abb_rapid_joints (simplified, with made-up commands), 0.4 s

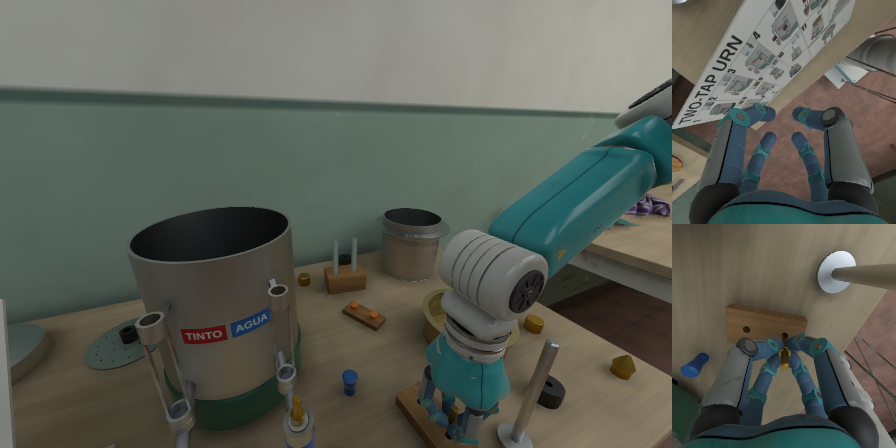R joints 50 66 -93 128 -130 64 120, 263 -281 54, 0 1 -100, -80 59 0, 8, tips 0 -10 122, 12 0 123, 0 11 123, -9 0 122. L joints 61 88 -49 125 -80 92 -43, 354 353 332, 0 -1 -100, -10 -100 1, 30, tips 0 22 123, 22 0 123, 0 -22 123, -22 0 123. Torso joints 504. Base. Camera 156 -47 397, 80 -48 -35, -51 -86 0
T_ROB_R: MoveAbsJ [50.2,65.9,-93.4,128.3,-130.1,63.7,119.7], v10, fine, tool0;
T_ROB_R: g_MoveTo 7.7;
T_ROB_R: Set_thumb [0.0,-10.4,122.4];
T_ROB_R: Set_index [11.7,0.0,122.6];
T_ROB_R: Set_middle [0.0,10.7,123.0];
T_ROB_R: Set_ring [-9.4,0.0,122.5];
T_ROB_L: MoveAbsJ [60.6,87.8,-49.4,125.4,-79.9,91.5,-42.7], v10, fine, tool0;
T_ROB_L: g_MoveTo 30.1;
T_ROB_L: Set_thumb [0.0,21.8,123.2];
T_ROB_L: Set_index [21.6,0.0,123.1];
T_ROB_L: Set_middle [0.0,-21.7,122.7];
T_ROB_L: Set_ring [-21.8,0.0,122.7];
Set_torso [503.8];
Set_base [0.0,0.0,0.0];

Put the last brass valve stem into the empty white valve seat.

T_ROB_R: MoveAbsJ [55.5,63.5,-90.4,137.6,-125.9,72.9,129.4], v200, fine, tool0;
T_ROB_R: g_MoveTo 0.0;
T_ROB_R: Set_thumb [0.0,9.8,108.5];
T_ROB_R: Set_index [-18.1,0.0,100.5];
T_ROB_R: Set_middle [0.0,-19.7,99.7];
T_ROB_R: Set_ring [18.2,0.0,100.8];
T_ROB_L: MoveAbsJ [60.5,87.8,-49.4,125.4,-80.0,91.5,-42.7], v10, fine, tool0;
T_ROB_L: g_MoveTo 30.4;
T_ROB_L: Set_thumb [0.0,22.2,122.7];
T_ROB_L: Set_index [21.7,0.0,123.1];
T_ROB_L: Set_ring [-21.7,0.0,122.8];
